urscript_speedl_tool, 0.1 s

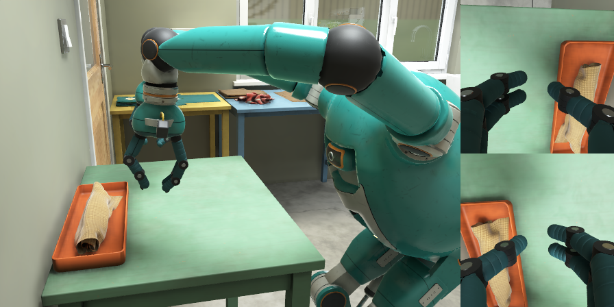R -196 273 988, -10 99 -2, 98 10 19, 22, tips 0 -20 145, 12 19 146, -12 20 146. L -137 272 699, -10 99 -1, -98 -10 -18, 22, tips 0 20 145, 12 -19 146, -12 -19 146. Base. Camera 1220, 0 30 95, 100 0 0

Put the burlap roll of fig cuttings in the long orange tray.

halt
